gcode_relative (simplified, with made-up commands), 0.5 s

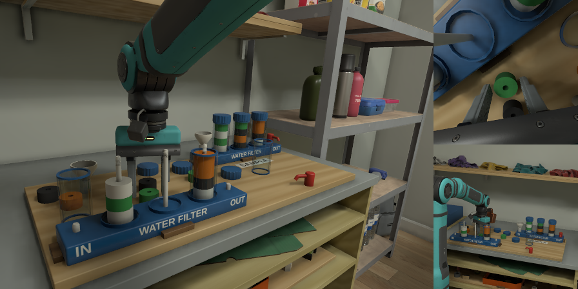R 594 -75 42, 0 0 -100, 46 89 0, 46. Camera 144 185 267, 70 -67 -25, -68 -73 5

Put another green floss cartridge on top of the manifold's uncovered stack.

G91 G1 X0.7 Y-0.1 Z-0.2 A0.0 B0.0 C0.0 S29.5
